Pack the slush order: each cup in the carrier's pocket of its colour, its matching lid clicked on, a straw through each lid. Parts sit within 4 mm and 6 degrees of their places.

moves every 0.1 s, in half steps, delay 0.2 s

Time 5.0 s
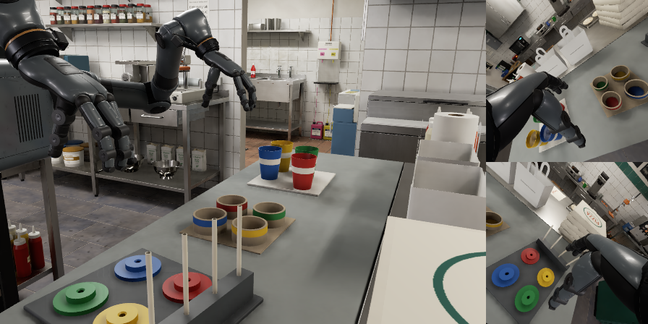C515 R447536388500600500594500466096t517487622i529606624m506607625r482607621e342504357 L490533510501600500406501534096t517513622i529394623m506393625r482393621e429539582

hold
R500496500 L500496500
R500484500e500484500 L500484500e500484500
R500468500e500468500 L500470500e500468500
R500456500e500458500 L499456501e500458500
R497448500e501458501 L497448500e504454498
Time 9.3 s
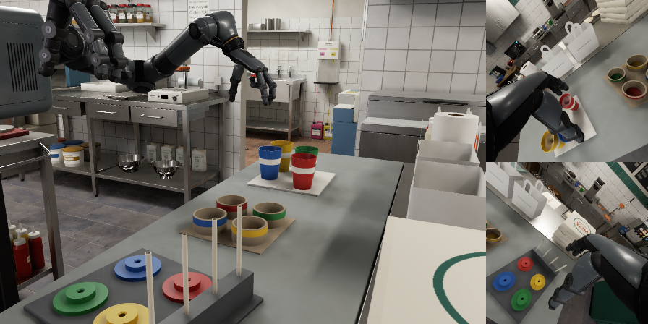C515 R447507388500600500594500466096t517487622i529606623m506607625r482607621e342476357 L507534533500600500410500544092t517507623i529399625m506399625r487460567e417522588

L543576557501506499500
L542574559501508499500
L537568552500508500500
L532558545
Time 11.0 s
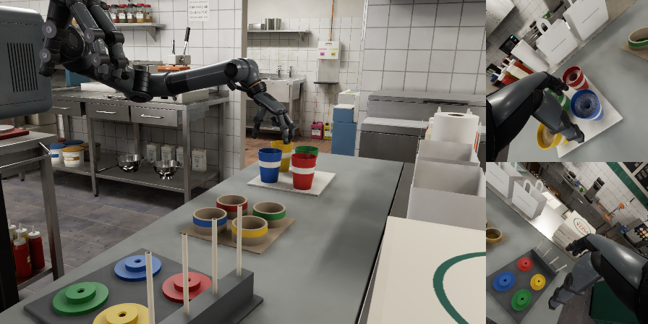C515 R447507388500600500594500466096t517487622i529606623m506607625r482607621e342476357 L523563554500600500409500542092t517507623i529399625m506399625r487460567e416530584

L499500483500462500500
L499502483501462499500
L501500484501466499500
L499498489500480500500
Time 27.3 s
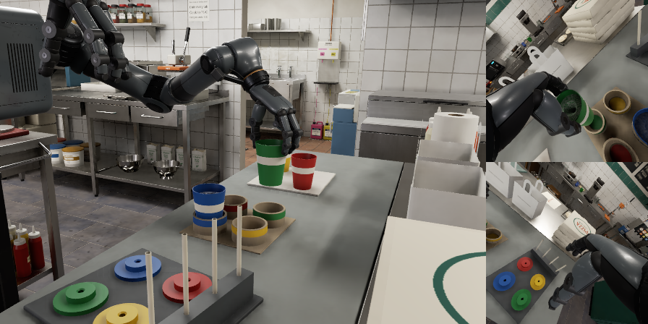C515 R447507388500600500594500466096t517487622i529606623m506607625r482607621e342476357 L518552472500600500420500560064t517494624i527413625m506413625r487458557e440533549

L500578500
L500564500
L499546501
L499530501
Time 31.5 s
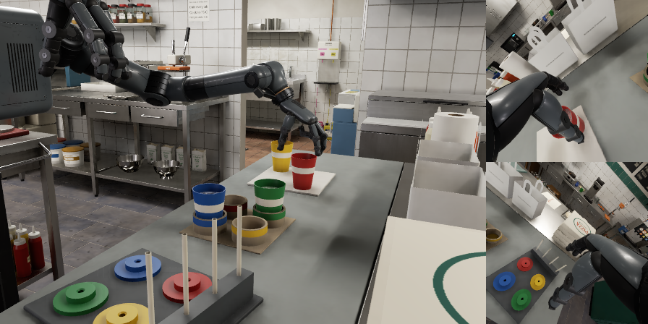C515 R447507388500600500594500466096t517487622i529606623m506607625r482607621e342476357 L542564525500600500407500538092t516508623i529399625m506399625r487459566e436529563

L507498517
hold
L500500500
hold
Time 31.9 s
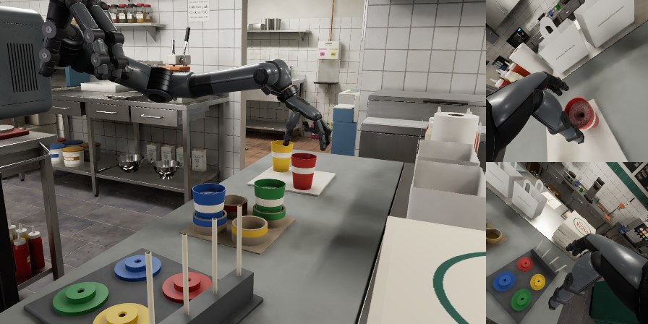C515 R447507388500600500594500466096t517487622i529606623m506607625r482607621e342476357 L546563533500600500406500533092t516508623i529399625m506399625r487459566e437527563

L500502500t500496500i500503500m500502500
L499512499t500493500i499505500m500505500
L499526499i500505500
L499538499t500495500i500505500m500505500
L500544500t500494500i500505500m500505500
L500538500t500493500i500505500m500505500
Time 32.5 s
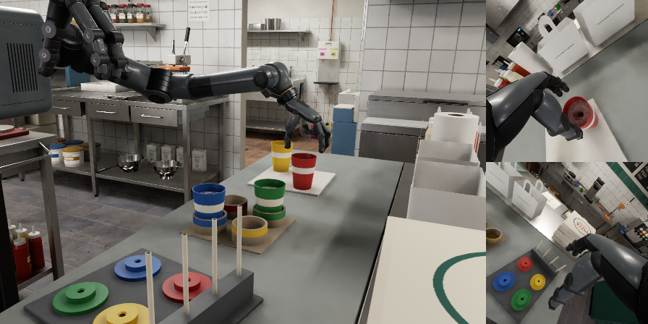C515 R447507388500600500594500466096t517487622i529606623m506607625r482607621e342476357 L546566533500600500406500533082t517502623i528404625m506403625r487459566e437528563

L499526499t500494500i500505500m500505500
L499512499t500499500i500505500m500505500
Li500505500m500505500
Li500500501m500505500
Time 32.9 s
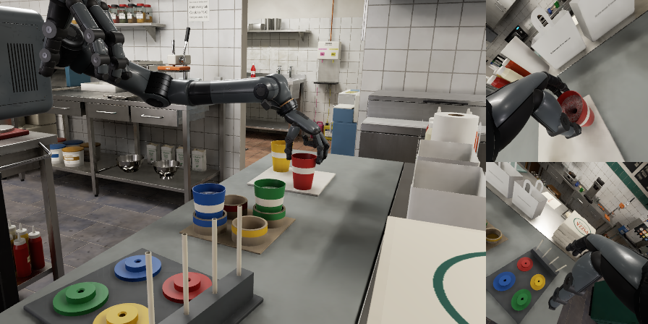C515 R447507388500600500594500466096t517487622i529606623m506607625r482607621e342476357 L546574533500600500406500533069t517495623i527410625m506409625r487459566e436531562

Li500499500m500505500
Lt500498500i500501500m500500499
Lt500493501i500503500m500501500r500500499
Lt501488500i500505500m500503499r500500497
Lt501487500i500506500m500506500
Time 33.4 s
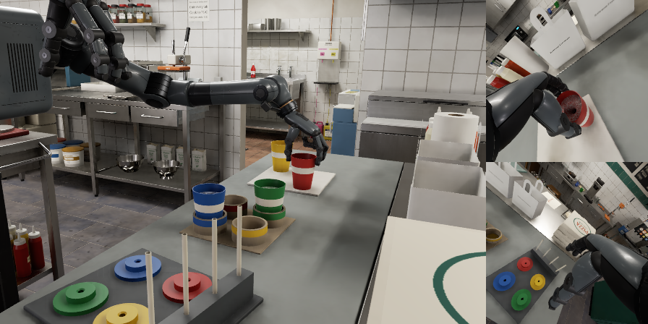C515 R447507388500600500594500466096t517487622i529606623m506607625r482607621e342476357 L546574533500600500406500533067t517496623i527412625m506414625r487459566e436531561

Li500507500m500507499r500500497
Lr500500497
L500498500
L497488497r500500497
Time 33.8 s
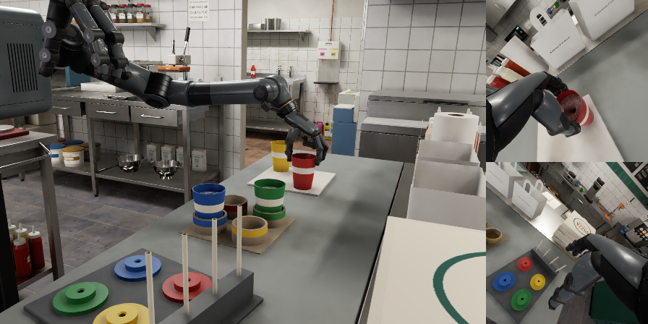C515 R447507388500600500594500466096t517487622i529606623m506607625r482607621e342476357 L546574533500600500406500533064t517493624i527413625m506414625r487459563e436531561

L491476492500502500500
L476468479500510500500r500499497
L460466461500520500500
L444466445500528500500e482498529
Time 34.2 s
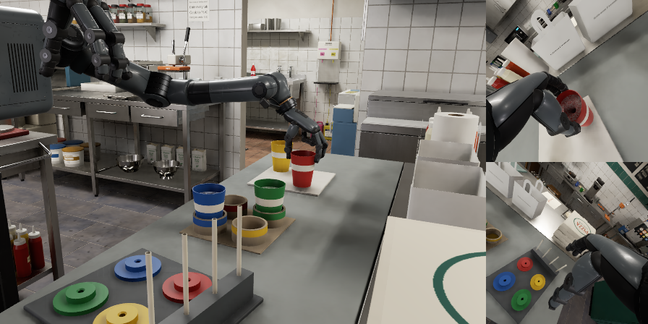C515 R447507388500600500594500466096t517487622i529606623m506607625r482607621e342476357 L544571532500600500406500535064t517493624i527413625m506414624r487459560e436530562

L435468437499532501500r500499498
L431470433499536501500
L430468432499536501500
L430468432499536501500
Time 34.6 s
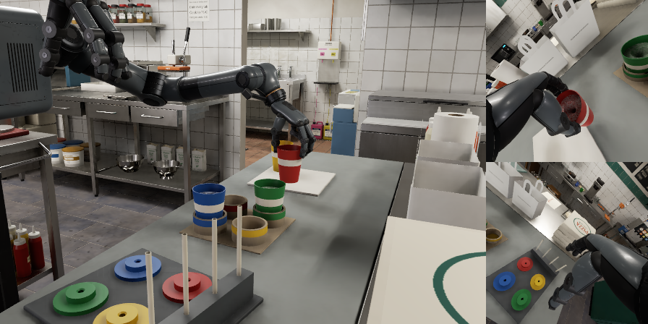C515 R447507388500600500594500466096t517487622i529606623m506607625r482607621e342476357 L532565520500600500416500554064t517493624i527413625m506414624r487458557e432531568

L430466432499536501500
L431466433499536501500
L431466433499536501500
L432468432500536500500
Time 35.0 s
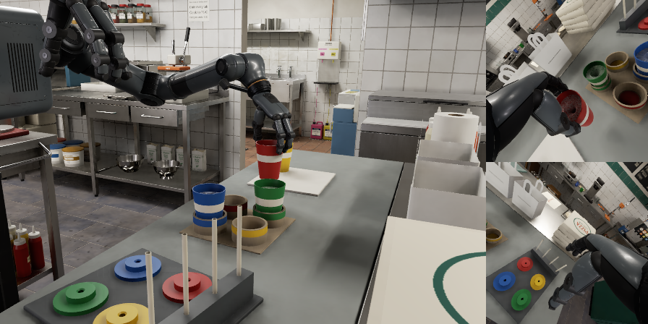C515 R447507388500600500594500466096t517487622i529606623m506607625r482607621e342476357 L517558505500600500433500574064t517493624i527413625m506414624r486458556e429531571

L432468432500534500500
L438470440499532501500
L448476451499526501500
L463482464499520501500
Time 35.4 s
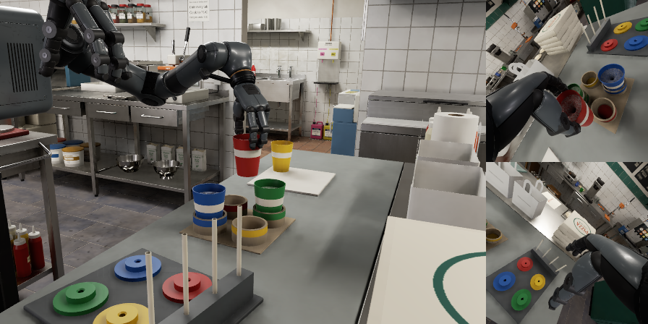C515 R447507388500600500594500466096t517487622i529606623m506607625r482607621e342476357 L505552492501600501452500587064t517493624i527413625m506414624r486458556e430531570

L476488476499514501500
L487494488
hold
L500498500
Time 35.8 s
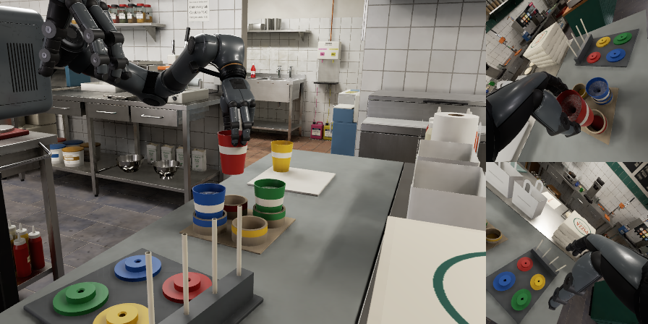C515 R447507388500600500594500466096t517487622i529606623m506607625r482607621e342476357 L496548484500600500466500594064t517493624i527413625m506414624r486458556e432530568

hold
L500500500
L501512501
L501528501
L500550503
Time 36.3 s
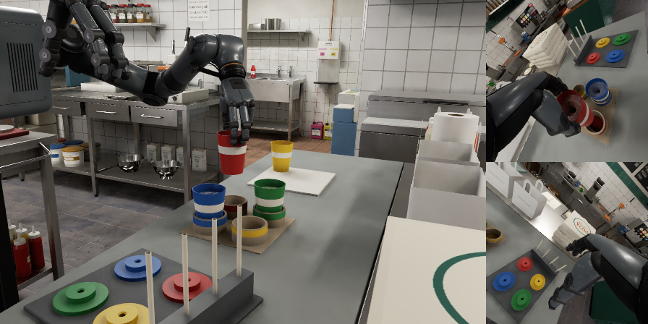C515 R447507388500600500594500466096t517487622i529606623m506607625r482607621e342476357 L495548483500600500467500594064t517493624i527413625m506414624r486458556e432530568

L500568503
L500578500
L500576500
L499562499
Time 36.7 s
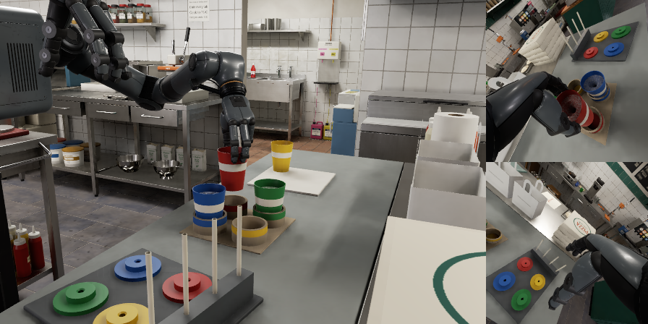C515 R447507388500600500594500466096t517487622i529606623m506607625r482607621e342476357 L496559484500600500467500594064t517493624i527413625m506414624r486458556e429534568

L499544499
L499532501
L499522501
Lt500488500m500506500
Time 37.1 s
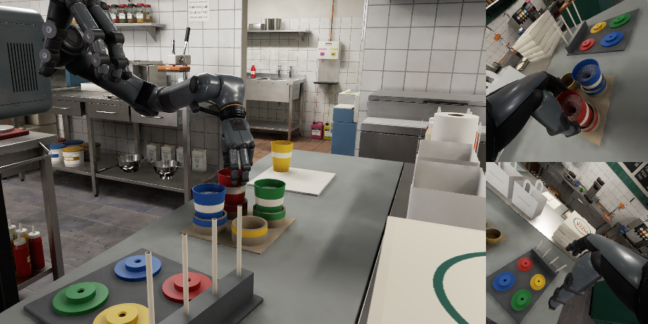C515 R447507388500600500594500466096t517487622i529606623m506607625r482607621e342476357 L496573484500600500467500594064t517493624i527413625m506414624r486458556e426538568

hold
L500500500
hold
Lt500491500i500505500m500505500
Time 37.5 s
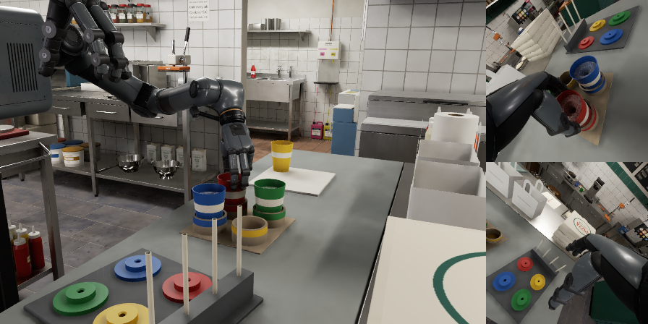C515 R447507388500600500594500466096t517487622i529606623m506607625r482607621e342476357 L496575484500600500466500594064t516493624i527413625m506414625r486458556e426539568

Lt500497500i500502500m500502500
L500498500t500501500i500499500m500499500
Lt500501500i500498500
Lt500502500i500498500m500498500
L500496500t500502500i500497500m500497500
L500492500t500506500i501495500m500493500r500501502
L499480501t501510500i501489500m500489500r500501505
L502470504t501510500i501491500m500490500r500501505
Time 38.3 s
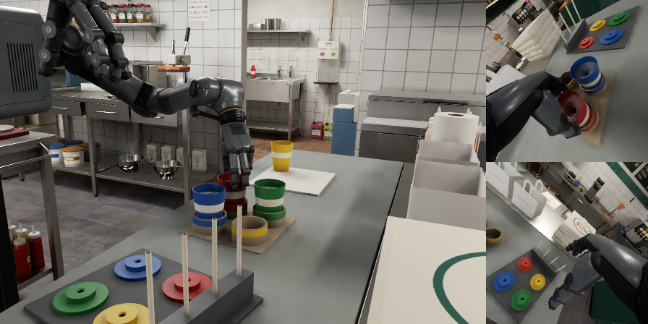C515 R447507388500600500594500466096t517487622i529606623m506607625r482607621e342476357 L496575484500600500466500594069t516496624i527410625m506411625r486458556e426539568

L507460517500494500500r500501506
L515454535500486500500r500501505
L526466564500478500500r500501504
L536480589501472501500
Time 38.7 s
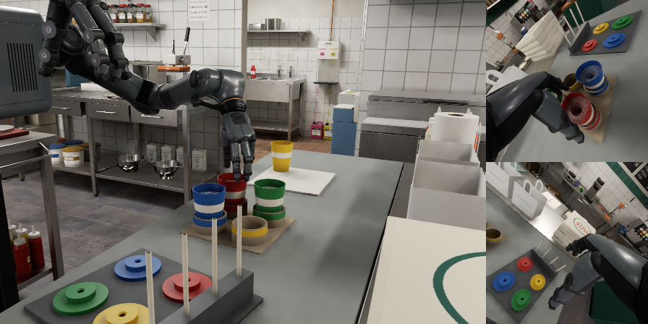C515 R447507388500600500594500466096t517487622i529606623m506607625r482607621e342476357 L497568486500600500464500593092t517508623i529399625m506400625r487459563e426537569

L540492600501468501500r500500501
L543498602500466500500r500500501
L543502602500468500500
L543500602500468500500
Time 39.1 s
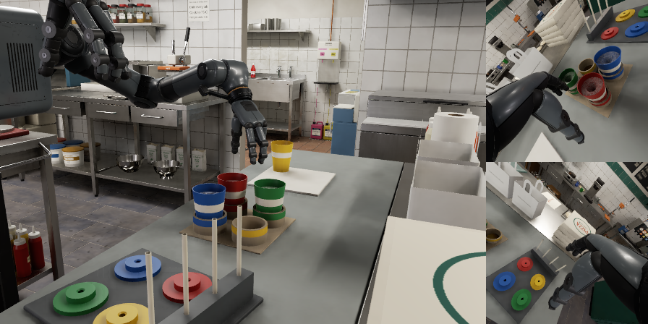C515 R447507388500600500594500466096t517487622i529606623m506607625r482607621e342476357 L504564505500600500445500583092t517508623i529399625m506399625r487460566e423534576

L541498601501468499500
L541498601501468499500
L543498602501468499500
L543500602501466501500
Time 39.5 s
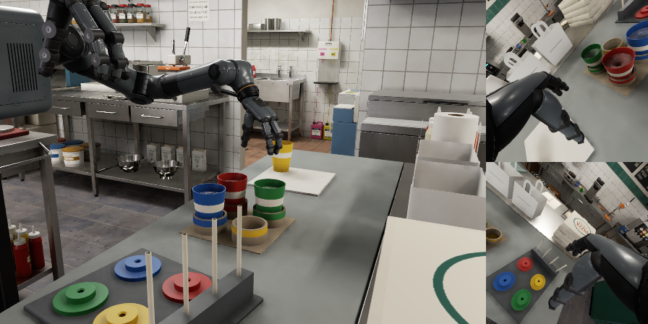C515 R447507388500600500594500466096t517487622i529606623m506607625r482607621e342476357 L514563527500600500426500567092t517508623i529399625m506399625r487460567e418531582

L543500600501468501500
L543498602501468499500
L541498601501468499500
L541498601500468500500
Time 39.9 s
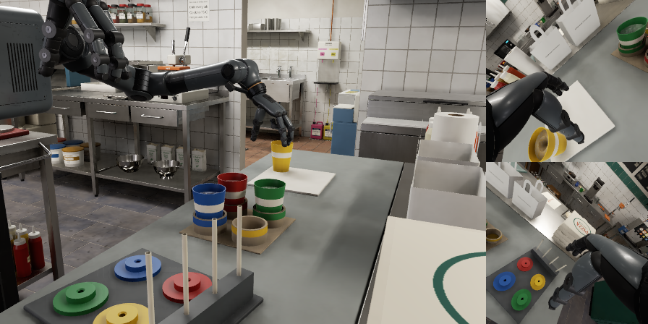C515 R447507388500600500594500466096t517487622i529606623m506607625r482607621e342476357 L522563547499600500413500550092t517508623i529399625m506399625r487460567e417529585

L536498589501470499500
L533500575501474499500
L524500554501482499500
L515500535503490500500
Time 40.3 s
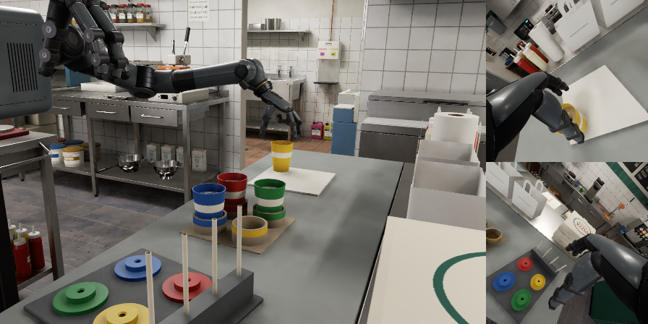C515 R447507388500600500594499466096t517487622i529606623m506607625r482607621e342476357 L530563568500600499404500528092t517508623i529399625m506399625r487460567e419527584

L507498517503494500500
L500498506
hold
L500500500
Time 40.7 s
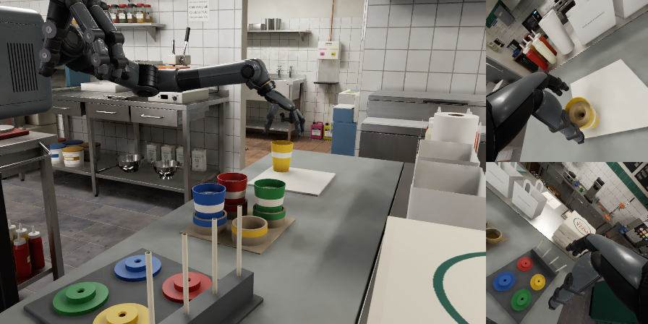C515 R447507388500600500594500466096t517487622i529606623m506607625r482607621e342476357 L534563577500600500402500519092t517508623i529399625m506399625r487460567e422525583

hold
L501502499t500497500i500502500m500502500
L500512497t500495500i500504500m500504500
L500526497t500495500i500504500
L500538497t500496500i500504500m500504500
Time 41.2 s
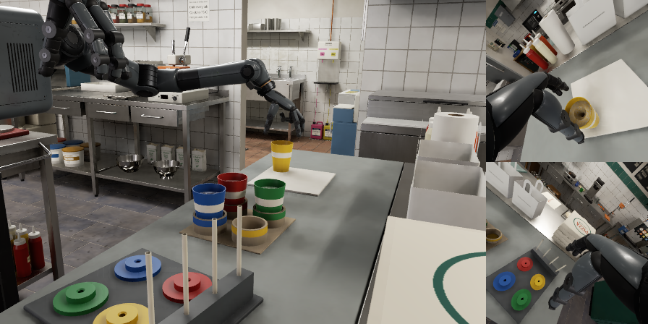C515 R447507388500600500594500466096t517487622i529606623m506607625r482607621e342476357 L534563577500600500402500519091t517507624i528400625m506400625r487460567e422525583

L501544499t500496500i500504500m500504500
L500540500t500496500i500504500m500504500
L500526500t500496500i500504500m500504500
L499512499t500496500i500504500m500505500
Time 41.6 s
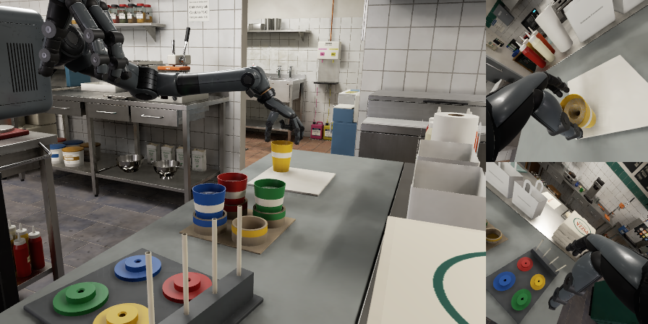C515 R447507388500600500594500466096t517487622i529606623m506607625r482607621e342476357 L534571576500600501402500519079t517501624i528406625m506405625r487460567e421528581

Lt500496500i500504500m500505500
Lt500496500i500504500m500505500
Lt500496500i500504500m500505500
Lt500501500i500504500m500500499
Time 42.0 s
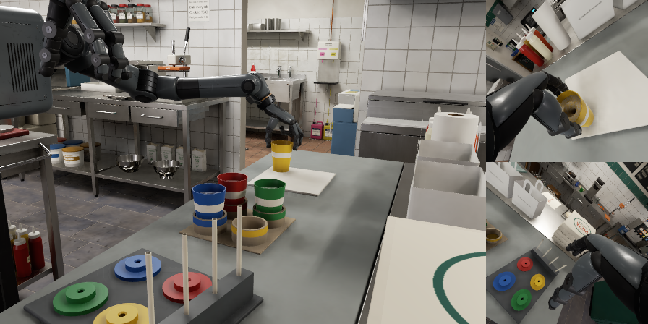C515 R447507388500600500594500466096t517487622i529606623m506607625r482607621e342476357 L534574576500600500402500519069t517496624i527411625m506411625r487460567e421529581

Lt500498500i500499500m500501500
L499500501t500493500i500501500m500502499r500500499
Lt500487500i500503500m500505500r500500497
Lt500487500i500505500m500506499
Li500506500m500507499r500500497
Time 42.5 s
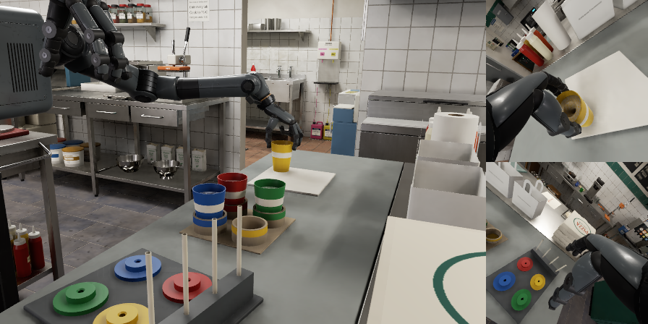C515 R447507388500600500594500466096t517487622i529606623m506607625r482607621e342476357 L534574576500600501402500519066t517495624i527413625m506413624r487460566e421529581

L500496500m500508499r500500497
L501484499t501488500r500500497
L500468497500502500500r500500497
L497446489500506500500
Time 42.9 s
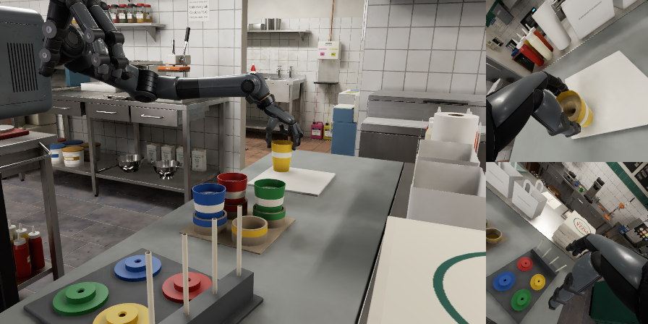C515 R447507388500600500594500466096t517487622i529606623m506607625r482607621e342476357 L534574576500600501402500519064t517494624i527413625m506413624r487460562e421529581

L494430473500512500500r500499497
L489426450500516500500
L482432425499518501500e500480508
L478448408499520501500r500499499e500488506
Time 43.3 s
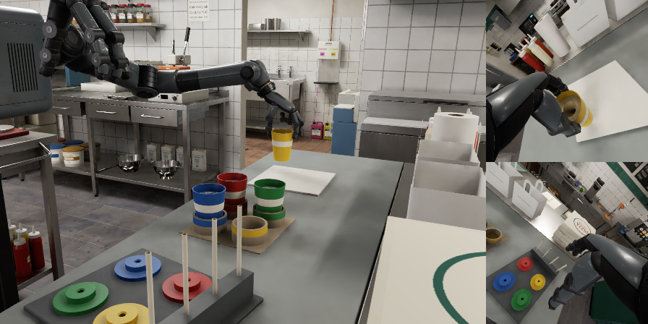C515 R447507388500600500594500466096t517487622i529606623m506607625r482607621e342476357 L533562573500600501403500524064t517494624i527414625m506413624r487459559e421526582

L477464399500520500500
L477478394500520500500
L475484392499520501500r500499499
L475490392497520500500
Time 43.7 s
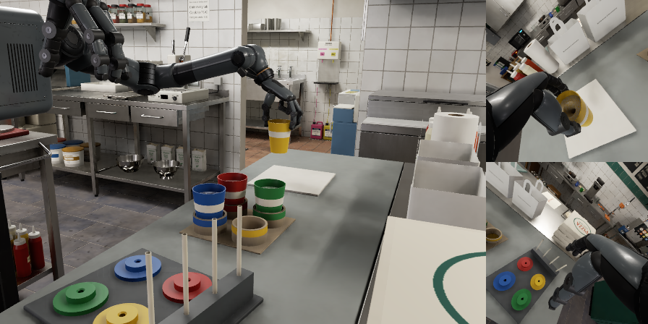C515 R447507388500600500594500466096t517487622i529606623m506607625r482607621e342476357 L529552552500600501408500538064t517494624i527414625m506413624r487458557e422524583

L475490392499520499500
L476488395500518500500
L475488392499518501500
L475490392499520501500
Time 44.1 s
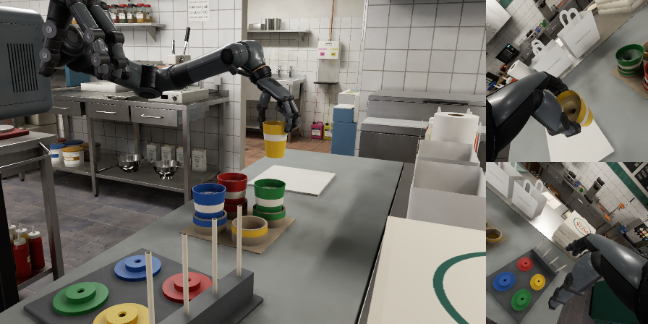C515 R447507388500600500594500466096t517487622i529606623m506607625r482607621e342476357 L524550532500600500413500550064t517494624i527414625m506413624r486457556e425526580

L475490392500520500500
L476488395500520500500
L475488392499520499500
L475488392499520499500
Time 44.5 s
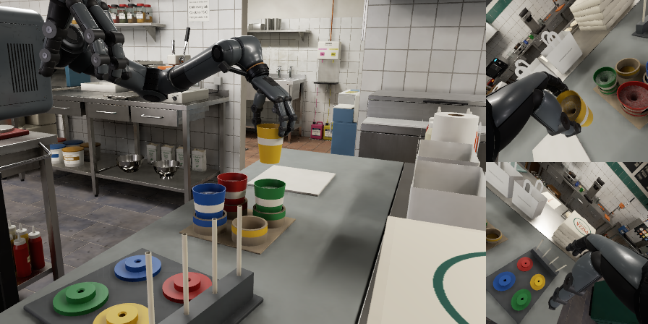C515 R447507388500600500594500466096t517487622i529606623m506607625r482607621e342476357 L519548506500600501423500563064t517494624i527414625m506413624r486457556e431528572

L474488394500520500500
L474488394500518500500
L477490394499518501500
L476490395499520501500
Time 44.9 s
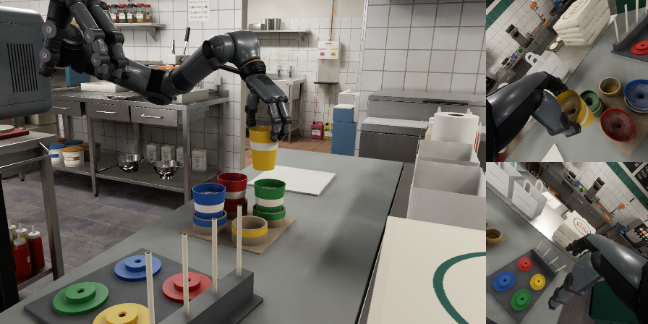C515 R447507388500600500594500466096t517487622i529606623m506607625r482607621e342476357 L514546485500600500432500573064t517494624i527414625m506413624r486457556e437529561

L476490395499520499500
L478498408499516499500
L481506422499514499500
L487514448500510500500
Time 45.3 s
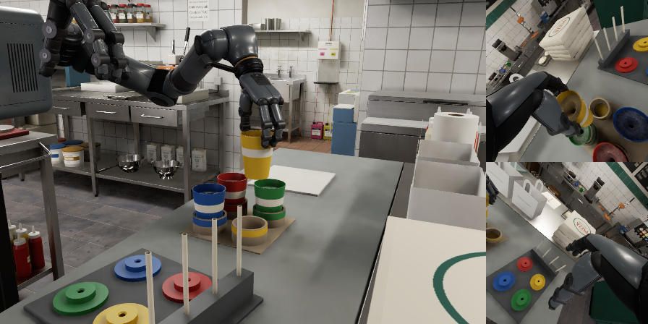C515 R447507388500600500594500466096t517487622i529606623m506607625r482607621e342476357 L508544459500600500444500583064t517494624i527414625m506413624r486457556e443528547

L493520475500508500500
L498514493
L500504500
hold
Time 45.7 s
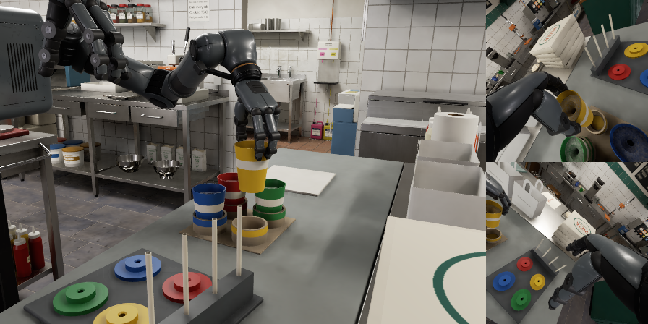C515 R447507388500600500594500466096t517487622i529606623m506607625r482607621e342476357 L506548449500600501450499587064t517494624i527414625m506413624r486457556e445528539

hold
L497512500
L494528500
L494552500
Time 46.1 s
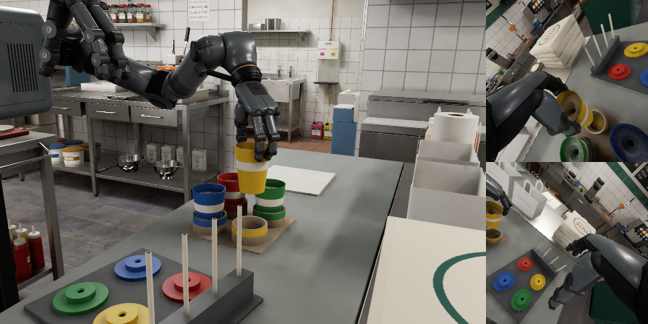C515 R447507388500600500594500466096t517487622i529606623m506607625r482607621e342476357 L506548450500600500450500587064t517494624i527414625m506413624r486457556e445528539

L497568500
L499580501
L500578500
L500564500
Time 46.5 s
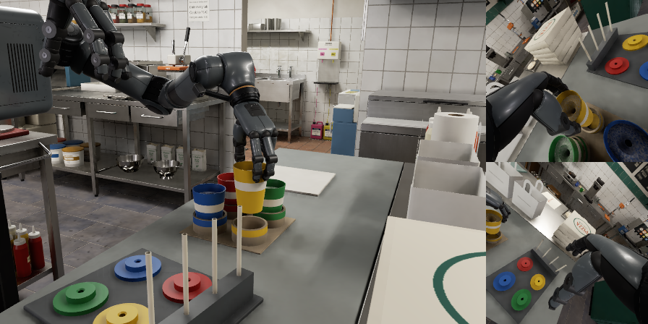C515 R447507388500600500594500466096t517487622i529606623m506607625r482607621e342476357 L506561450500600500450500587064t517494624i527414625m506413624r486457556e442533540

L500546500
L497530500
L499520501e496502504
hold
